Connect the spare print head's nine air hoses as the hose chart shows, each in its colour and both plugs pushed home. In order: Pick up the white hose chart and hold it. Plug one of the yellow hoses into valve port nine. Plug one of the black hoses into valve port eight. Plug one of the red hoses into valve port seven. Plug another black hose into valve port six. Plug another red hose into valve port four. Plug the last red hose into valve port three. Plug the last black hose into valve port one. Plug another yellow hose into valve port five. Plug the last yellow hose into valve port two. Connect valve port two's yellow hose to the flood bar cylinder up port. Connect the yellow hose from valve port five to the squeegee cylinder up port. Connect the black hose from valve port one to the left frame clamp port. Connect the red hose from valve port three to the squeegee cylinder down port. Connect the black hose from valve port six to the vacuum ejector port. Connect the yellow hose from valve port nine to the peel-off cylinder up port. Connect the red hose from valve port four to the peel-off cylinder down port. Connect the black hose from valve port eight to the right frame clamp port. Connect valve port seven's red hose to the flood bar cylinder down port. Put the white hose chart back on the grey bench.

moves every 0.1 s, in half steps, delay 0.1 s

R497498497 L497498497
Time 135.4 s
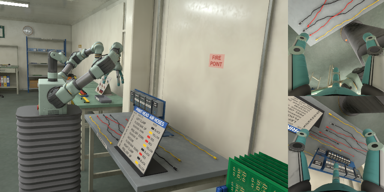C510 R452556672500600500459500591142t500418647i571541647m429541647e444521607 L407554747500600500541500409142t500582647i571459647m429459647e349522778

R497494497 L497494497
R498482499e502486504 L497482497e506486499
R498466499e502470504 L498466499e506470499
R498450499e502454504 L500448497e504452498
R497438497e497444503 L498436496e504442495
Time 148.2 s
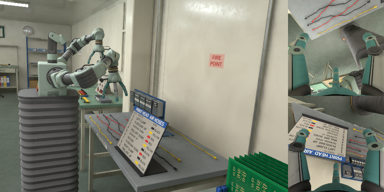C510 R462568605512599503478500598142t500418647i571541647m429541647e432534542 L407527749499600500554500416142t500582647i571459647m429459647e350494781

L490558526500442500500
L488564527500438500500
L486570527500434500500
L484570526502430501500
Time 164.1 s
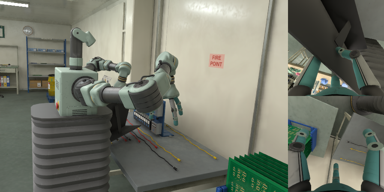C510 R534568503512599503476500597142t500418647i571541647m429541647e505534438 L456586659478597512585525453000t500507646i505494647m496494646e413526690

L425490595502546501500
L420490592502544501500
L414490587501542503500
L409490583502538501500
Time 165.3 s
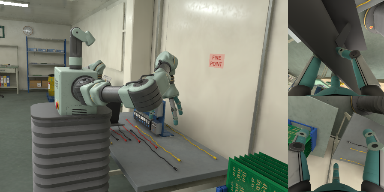C510 R534568503512599503476500597142t500418647i571541647m429541647e505534438 L412587695488597521547524415000t500507646i505494647m496494646e354552683

L378492519e396492425
L373494514e396484416
Re503498504 L373494510e400480407
Re503500504 L374496508501500503500e407476404
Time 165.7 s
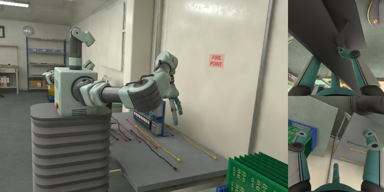C510 R533568503512599503476500597142t500418647i571541647m429541647e506534438 L391587699488597522545525414000t500507646i505494647m496493646e336553671

L375494506e416462402
Re502500501 L378494505e425458397
L376494504502500501500e433458399
Re500498500 L375496506e446472405
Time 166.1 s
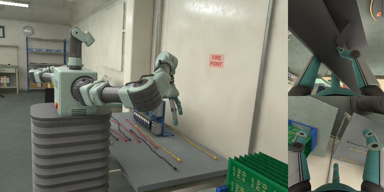C510 R534568503512599503476500597142t500418647i571541647m429541647e506534439 L370589701488597522545525414000t500507646i505494647m496494646e321549653

L375496506e453480409
L375498506e464478418
L376498504e471480426
L380508500
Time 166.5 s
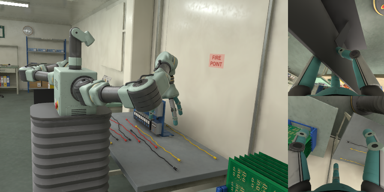C510 R533568503512599503476500597142t500418647i571541647m429541647e506534438 L348590703488597522545525414000t500507646i505494647m496494646e312545638

L391528492e479500434
L411544486e484508446
L442546483e487514458
L468540483e493512472
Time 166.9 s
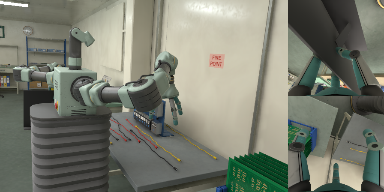C510 R533568503512599503476500597142t500418647i571541647m429541647e506534439 L330596702488597522545525414000t500507646i505494647m496494646e308544627

L484532483e494504480
L490530484e498460486
L488536483e506400496
L484554477e509394500
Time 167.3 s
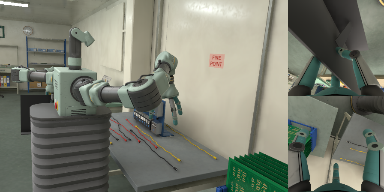C510 R533568503512599503476500597142t500418647i571541647m429541647e506534439 L327604700487597522545525414000t500507646i505494647m496494646e307545623

L481564471e510424503
L485548475e504470500
Le503486499
hold
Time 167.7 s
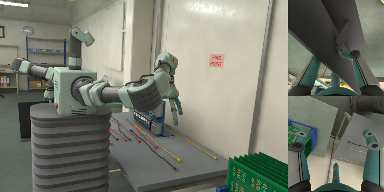C510 R533568503512599503476500597142t500418647i571541647m429541647e506534439 L324615697488597522545525414000t500507646i505494647m496494646e308532623

hold
hold
L498510490
L494526486
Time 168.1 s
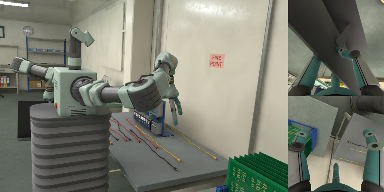C510 R533568503512599503476500597142t500418647i571541647m429541647e506534439 L324615697487597522545526414000t500507646i505494647m496494646e309531623

L492526485
hold
hold
hold
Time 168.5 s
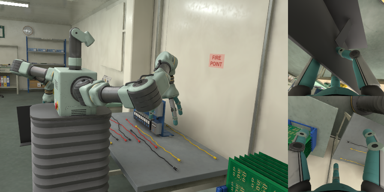C510 R533568503512599503476500597142t500418647i571541647m429541647e506534439 L323620695488597522545525414000t500507646i505494647m496494646e308534622

hold
hold
hold
hold
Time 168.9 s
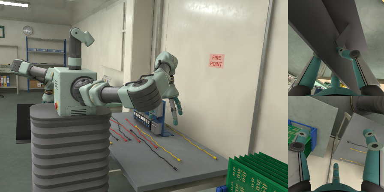C510 R533568503512599503476500597142t500418647i571541647m429541647e506534439 L323620695487597522545526414000t500507646i505494647m496494646e308534622

L505490494
hold
hold
hold
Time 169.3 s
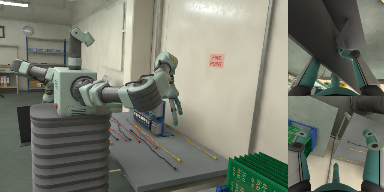C510 R533568503512599503476500597142t500418647i571541647m429541647e506534439 L323620695488597522545525414000t500507646i505494647m496494646e308534622

hold
B500501500
B500505500
B501510500
